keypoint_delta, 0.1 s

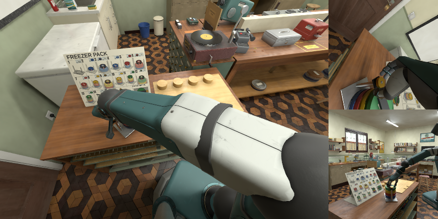R -238 456 262, 7 97 25, -96 0 28, 39, tips 15 20 124, 21 74 125, 4 74 125. Base. Head 30 56. Camera 1421, 0 83 56, 100 0 0

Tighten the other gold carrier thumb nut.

R500500500492500502508500498t500505500i500495500m500496500 B500500500
